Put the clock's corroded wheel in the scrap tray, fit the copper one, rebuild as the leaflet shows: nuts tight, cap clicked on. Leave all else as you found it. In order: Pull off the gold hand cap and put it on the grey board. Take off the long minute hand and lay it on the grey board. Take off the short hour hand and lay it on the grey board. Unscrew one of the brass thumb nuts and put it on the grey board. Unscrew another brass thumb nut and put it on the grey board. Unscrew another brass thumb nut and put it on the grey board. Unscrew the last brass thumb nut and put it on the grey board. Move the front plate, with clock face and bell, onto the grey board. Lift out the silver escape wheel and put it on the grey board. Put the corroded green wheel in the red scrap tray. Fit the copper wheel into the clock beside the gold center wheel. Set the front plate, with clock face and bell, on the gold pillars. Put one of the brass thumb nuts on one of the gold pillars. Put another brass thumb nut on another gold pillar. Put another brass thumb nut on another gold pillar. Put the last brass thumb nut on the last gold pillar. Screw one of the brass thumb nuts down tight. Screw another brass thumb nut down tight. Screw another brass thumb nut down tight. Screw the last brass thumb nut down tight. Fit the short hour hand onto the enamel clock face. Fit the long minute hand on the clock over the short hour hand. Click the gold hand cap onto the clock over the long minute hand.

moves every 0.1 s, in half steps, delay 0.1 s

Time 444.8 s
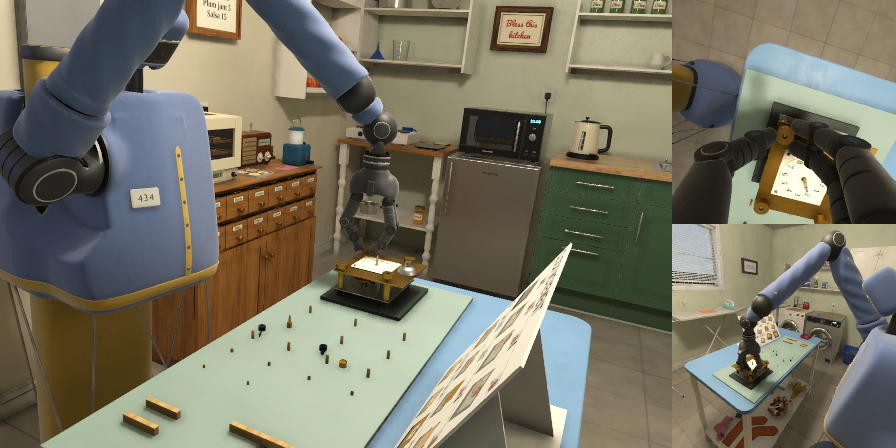C515 R527587550500600500597500477015t500479677i515518678m485517678e441437503

R498498501499532498500i500495500
R499498503500574500500t500502499i500499499m500498499
R499500503500598500500t500505499i500498498m500496499
R500498500499604498500t500507498i500497498m500494498
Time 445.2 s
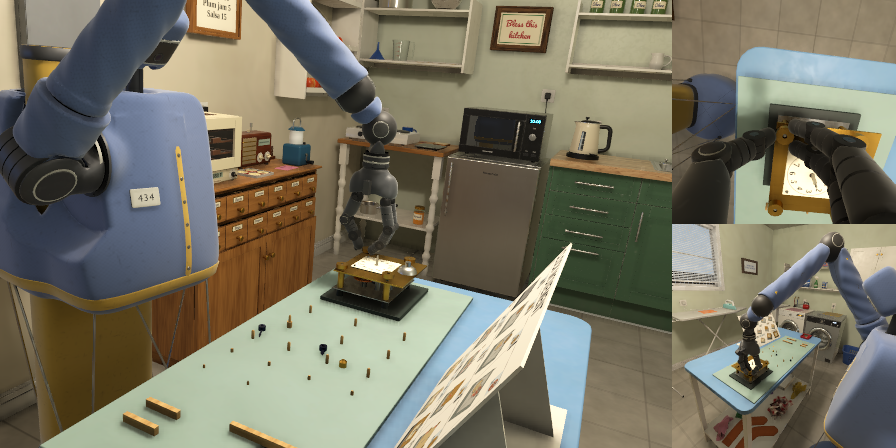C515 R527587550500600500583500444015t500479676i515514678m485517678e444440497

R499498503497604499500t500508497i500496498m500494498
R499498503498604501500e526528462
R501498502500606500500
R501498502499606498500t500507498i500496499
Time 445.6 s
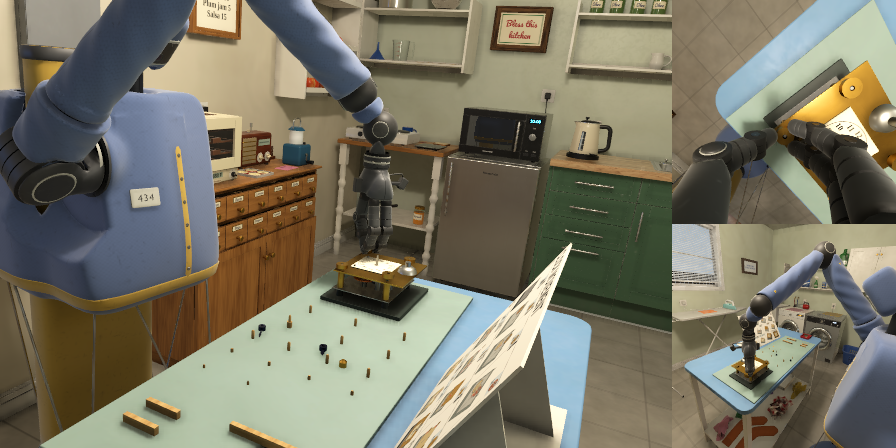C515 R527587550500600500528500404012t500480676i515514677m485516678e448444489

R501498502497604499500m500494498
R501498502498602501500e523534469
R501500502498604501500
R500500500498604501500
